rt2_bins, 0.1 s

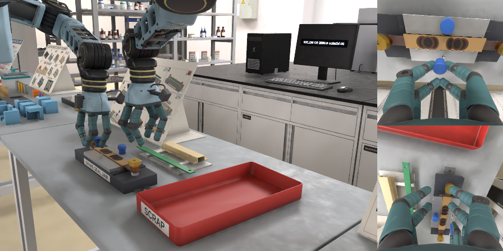R 381 -125 974, 0 1 -100, -99 -12 0, 32, tips 19 -24 131, 19 24 131, -19 24 131, -19 -24 131. L 304 6 940, -10 0 -99, 4 -100 0, 13, tips 18 14 130, 19 -15 131, -19 -5 127, -19 5 127. Base. Camera -53 -843 1232, 60 75 -27, 78 -62 0

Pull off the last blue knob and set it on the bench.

0 126 138 126 129 130 158 182 128 128 128 128 128 128 128 128 128 128 128 128 131 145 128 128 128 154 255 128 128 128 128 128 128 128 128 128 128 128 128 128 128 128
